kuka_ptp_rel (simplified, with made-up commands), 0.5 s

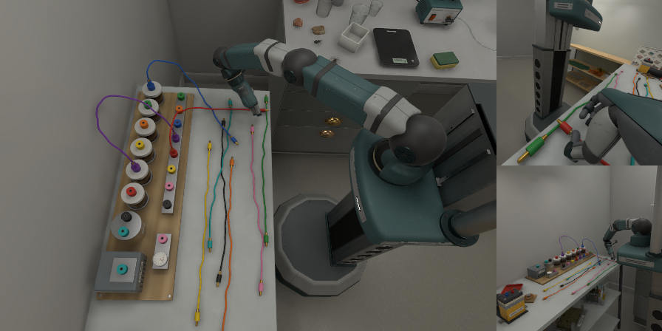R joints 44 89 38 99 -141, 387 -361 26, -45 -9 -89, -27 96 3, 15, tips 17 26 106, 17 68 108, 7 43 74. Torso joints 784. Base. Camera 477 358 994, -5 -44 -90, -100 -1 6

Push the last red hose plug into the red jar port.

PTP_REL {A1 1.42, A2 4.28, A3 -3.56, A4 -0.19, A5 1.25}
GRIP(16.0)
